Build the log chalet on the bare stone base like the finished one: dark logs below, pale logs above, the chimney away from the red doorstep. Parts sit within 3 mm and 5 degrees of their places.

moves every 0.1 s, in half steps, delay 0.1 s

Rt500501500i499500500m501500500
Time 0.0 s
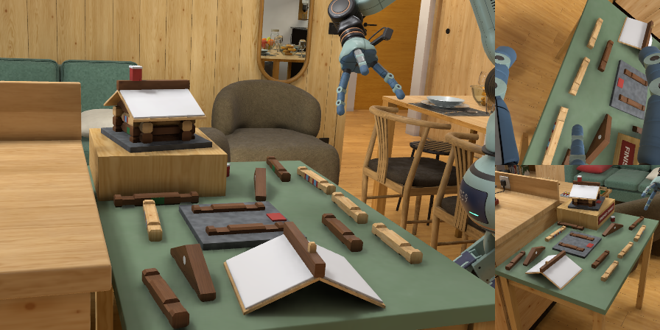C514 R570542613516567427404495474142t500418647i571541647m429541647e634455656

R492498494500498502500t500512500i490494500m510494500
R480494482502496504500
R461494469504494508500t500510499i491495499m509495499
R445496457506490512500t500507499i491495499m509495499
R435496447506488514500t500506500i490495500m510495500
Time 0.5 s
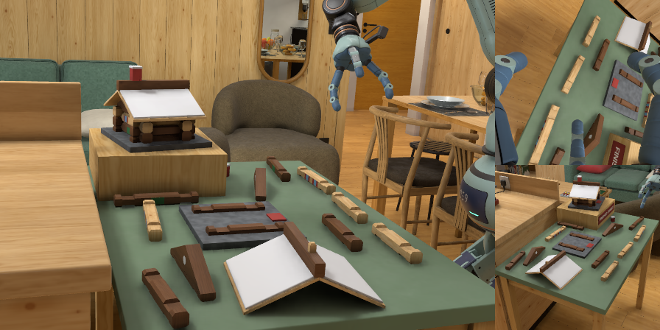C514 R564542608516569430405492470122t500431647i559534647m440534647e631456655

R425496439506486516500t500506500i490494500m510494500
R423498438506486518500t500506500i489494500m511494500
R421498436506486518500t500507500i490494500m510494500
R423498438506486516500t500508500i490494500m510494500
R427498443506486514500t500508500i490494500m510494500
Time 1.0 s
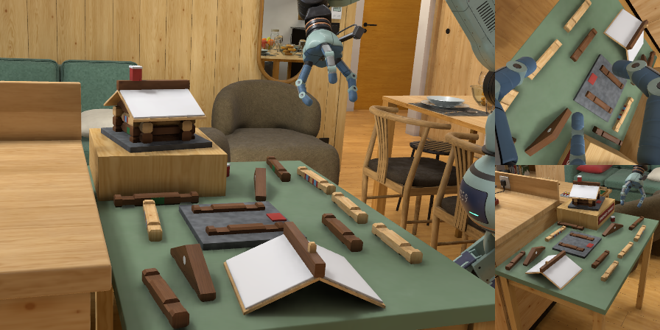C514 R544541592515576437412481456091t500441646i544526647m456526647e617466648

R433498445506486514500t500509500i490494500m510494500
R437500449504488514500t500509500i490494500m510494500
R445500455504490512500t500511500i490494500m510494500
R451500461504492510500t500512500i496497500m504497500
R457500465502492508500t500512500i496498500m504498500
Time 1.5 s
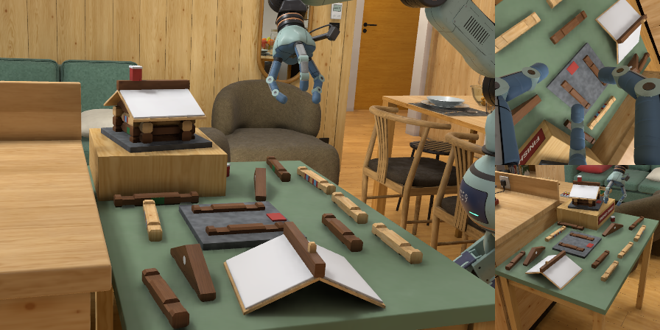C514 R527541578514581444421475444059t500456647i530517647m470517647e603482639

R463500471502492508500i499500500m501500500
R476500480t500508498i486492496m514492496
Rt500504500i499499500m501499500
R498498500t500510497i488493495m512493495
Rt500501501i505503502m495503502
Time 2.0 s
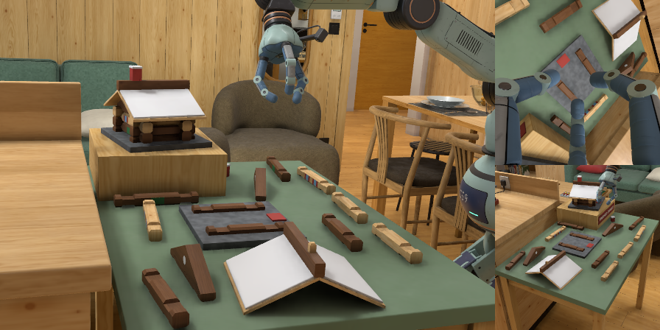C514 R520541573513583446425472440040t500469646i522513645m477513645e595495633

Rt500499501
R500504500
R500512500e500514500
R500524500e498528500
R500536500e498540500
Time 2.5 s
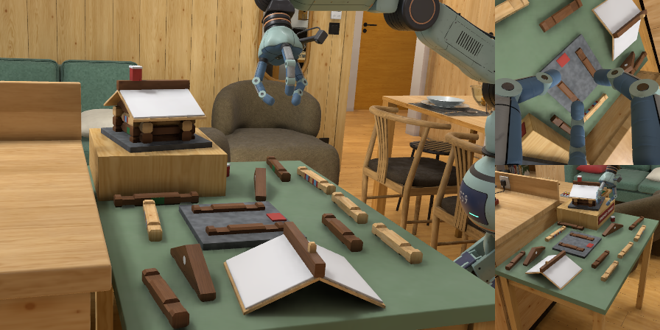C514 R520543573513583445425472441045t500469646i526515647m474515647e595496633

R500544500e500542500
R500554500e500542500
R500560500e498542500
R500552500e498542500
R498546500e498540500
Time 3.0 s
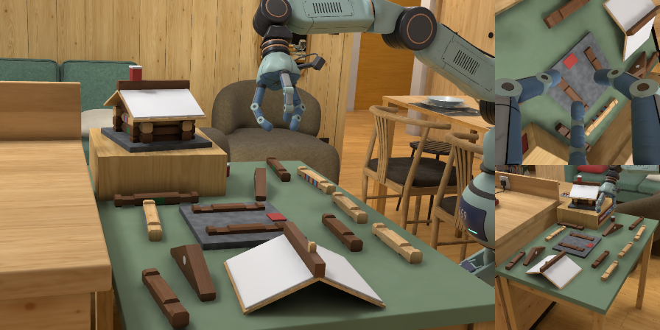C514 R520557573513583445425472440045t500469646i526515647m474515647e595507633

R498544500e498540500
R500546500e498538500
R500544500e498536500
R500544500e498536500
R500546500e498536502
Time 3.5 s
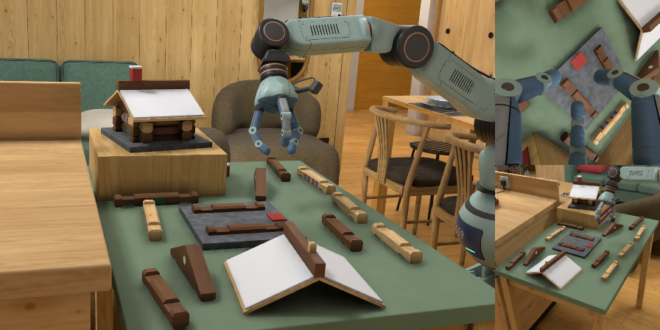C514 R520569573512583445425472441045t500469646i526515647m474515647e595517634

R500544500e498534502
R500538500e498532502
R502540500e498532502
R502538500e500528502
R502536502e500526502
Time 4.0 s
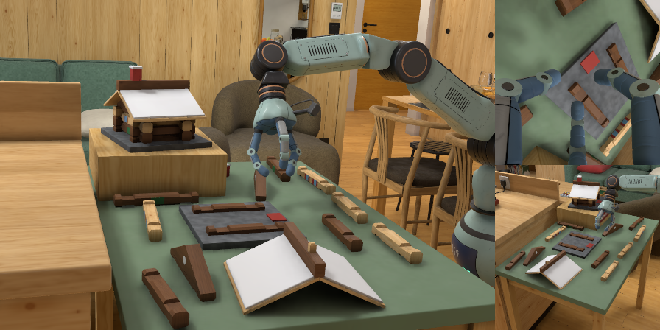C514 R520581573513583445425472441045t500469646i526515647m474515647e594526634

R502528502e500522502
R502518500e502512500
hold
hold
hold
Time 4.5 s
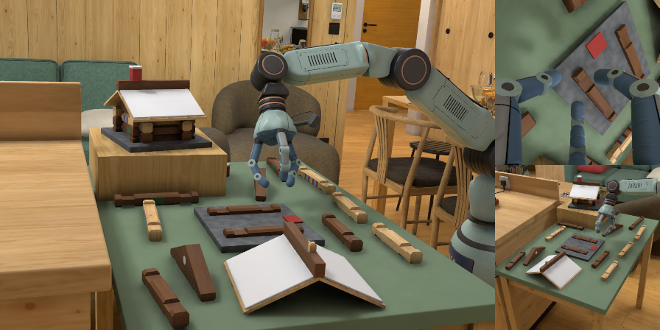C514 R520586573512583445425472441045t500469646i526515647m474515647e595531635

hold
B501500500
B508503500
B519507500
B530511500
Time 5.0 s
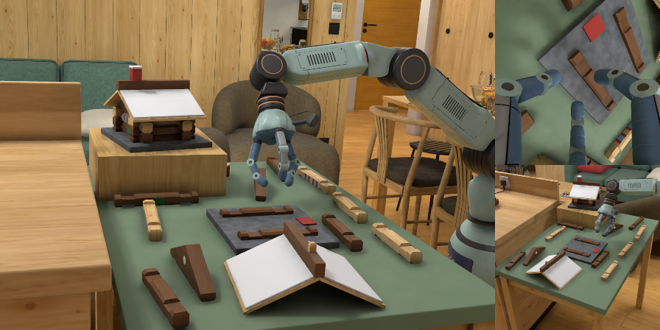C514 R519586572512583445425472441045t500469646i526515647m474515647e594531634

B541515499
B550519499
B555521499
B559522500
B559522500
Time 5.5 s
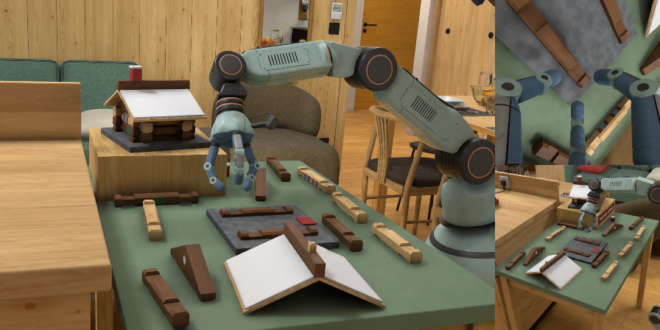C514 R494586560512583445424472441045t500469646i526515647m474515647e572531623

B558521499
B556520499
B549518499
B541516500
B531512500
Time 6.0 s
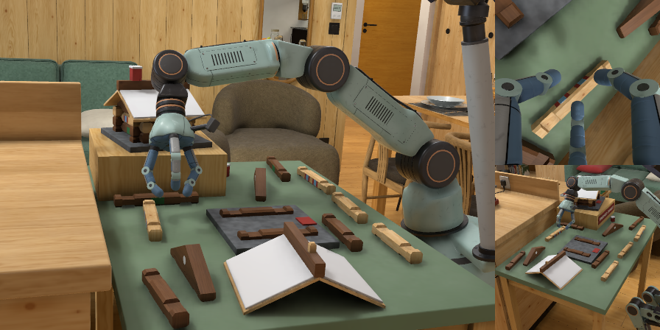C514 R465586545512583445424472441045t500469646i526515647m474515647e542531608

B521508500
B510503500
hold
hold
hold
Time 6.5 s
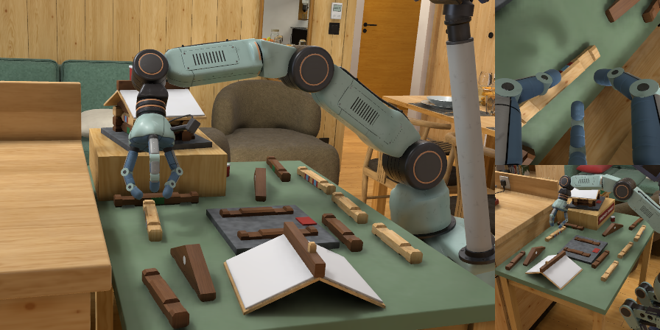C514 R458586542512583445424472441045t500469646i526515647m474515647e533531603

hold
hold
R498518496502500500500
R496536492
R496540494502500500500
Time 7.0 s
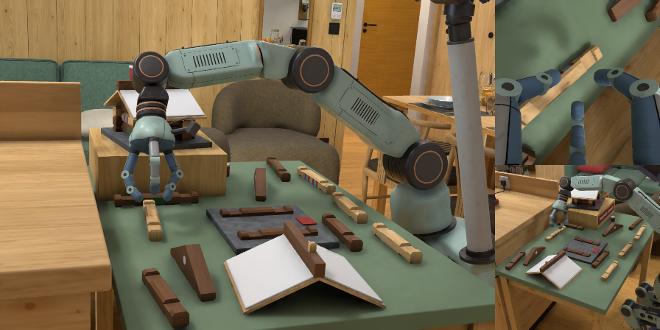C514 R458589541512583446424473441045t500469646i526515647m474515647e533531603

R500536498
R502528500
R500522500
R498514502
R500510502
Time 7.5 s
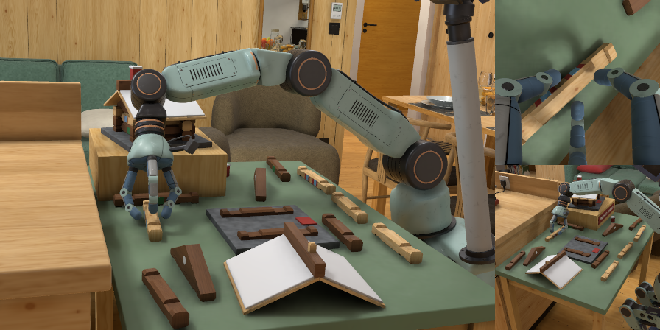C514 R458597541512583446424473441045t500469646i526515647m474515647e532533602

R500506500
hold
hold
hold
Rt500511500i501501500m508495500
hold
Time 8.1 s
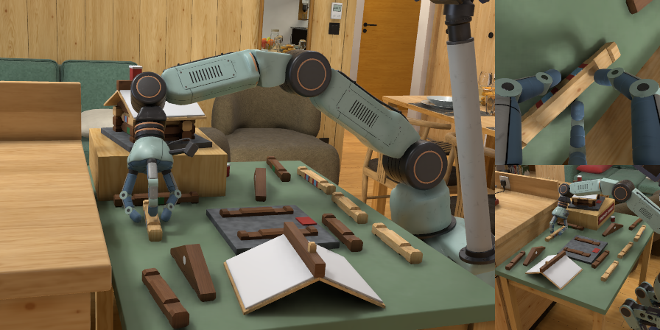C514 R458598541512584446424473441045t500470647i526515647m474515647e531533602

hold
Rt500504500
Rt500503500m503498499
Rt500504499m504497498
Rt500505499m506496498
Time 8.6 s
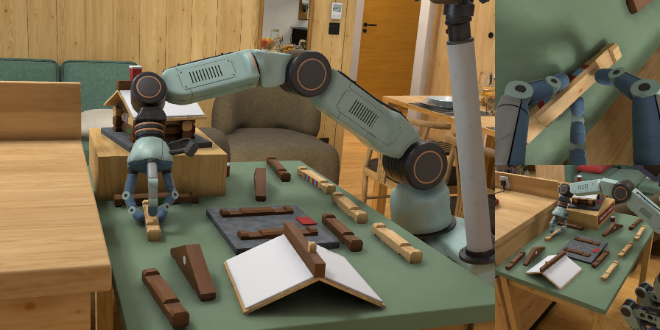C514 R458598541512584446424473441034t500480647i527516647m480512647e531533602

Rt500506498m507495497
Rm507494497
Rt500505497m507493496
hold
hold
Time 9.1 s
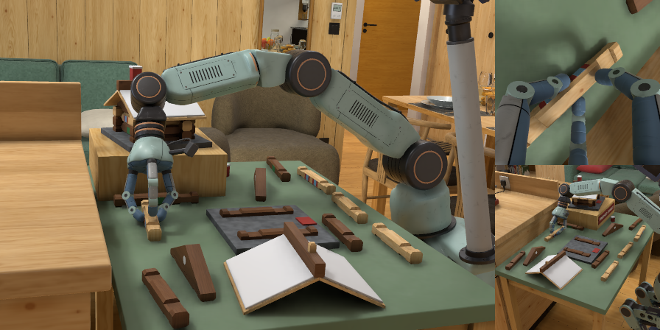C514 R458598541512584446424473441032t500481647i527516647m482512647e531533602

R500484500
R502468496500502500500
R506470478500514500500
R507482460502526498500
R509492452502532498500
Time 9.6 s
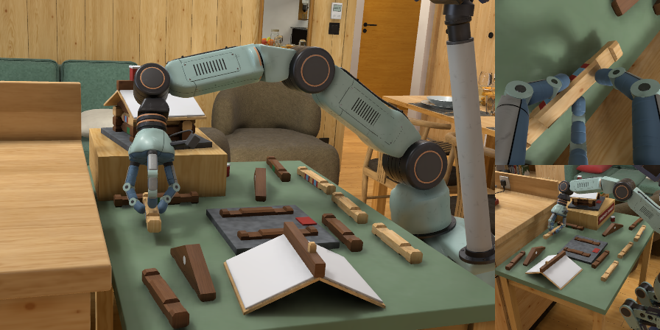C514 R458593538509584446420473446032t500481646i527516647m483512646e533531602

R511494452502534500500
R511496454502532500500
R509496458500528500500
R504500476500516500500
hold
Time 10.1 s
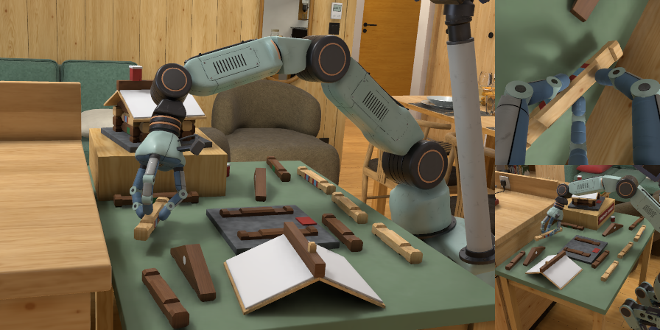C514 R460592526494584447408475470032t500481646i527516647m483512646e540525598

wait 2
R500500500
hold
R500508500500502498500
R498520500502506496500
R498526500502506496500
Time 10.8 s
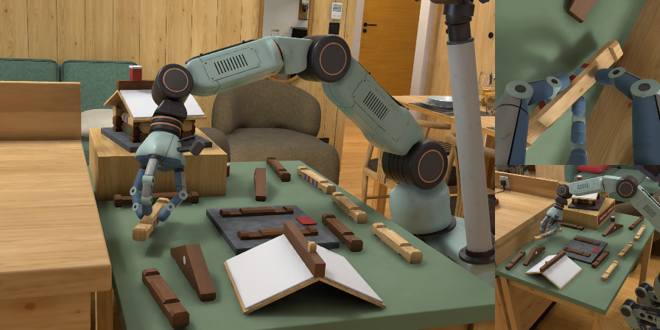C514 R460592525494584447408475471032t500481646i527516647m483512646e540525598

R500520500
R500514502
R500510502
R500508500
R500506500
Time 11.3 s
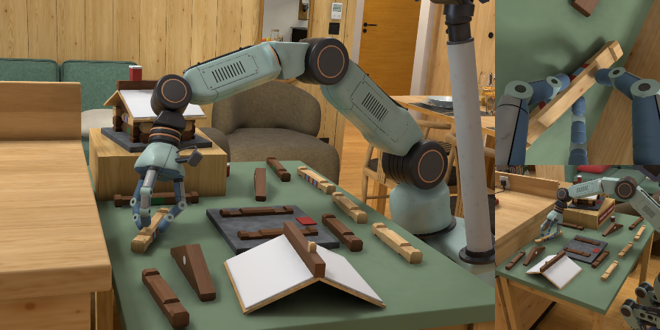C514 R460598526494585448406477473032t500481646i527516647m483512646e539526597

hold
hold
hold
Rt500500501m499499500
Rt500500501m501500500
Rt500498500i502501500m498501500
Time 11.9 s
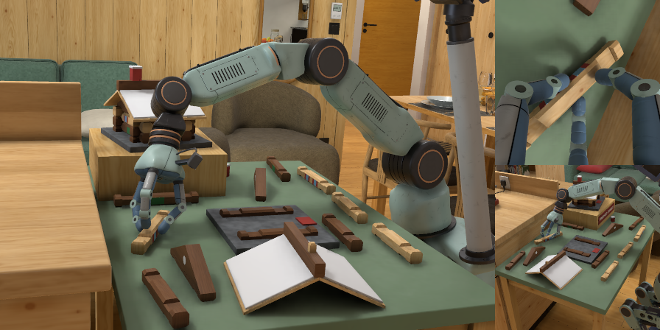C514 R460598526494585448406477473033t500480647i527516647m482512646e539526597

Rt500497499i503502500m497501500
Ri499500500
Ri496498500
Rt500496500i495497500m497501500
Rt500496500i496497500
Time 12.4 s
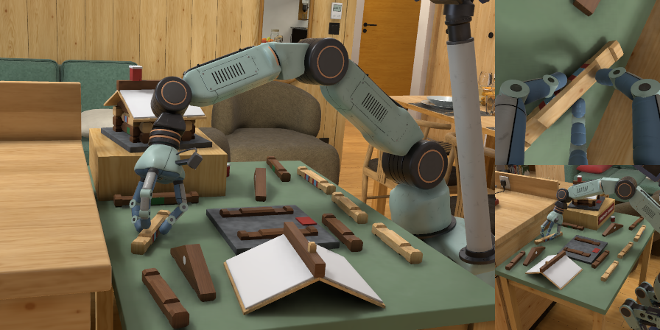C514 R460598526494585448406477473037t500477646i527516647m479514647e539526597

Rm498500500
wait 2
R500498500m499500500
R500488500
R500472500
R498458506498506502500
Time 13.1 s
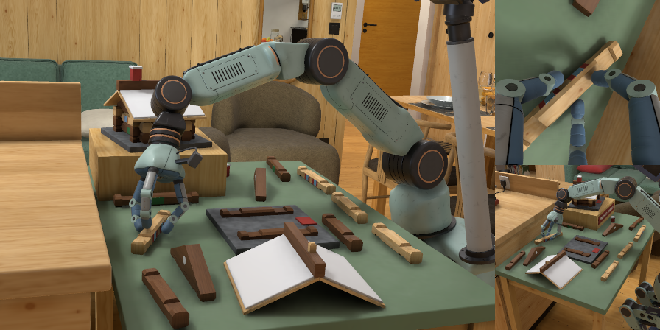C514 R460597526494585448406477473038t500473646i524514647m477514647e539526597

R496450520498518502500
R497456532498528504500
R495468536496534506500
R495480538496536506500
R495486540498538506500
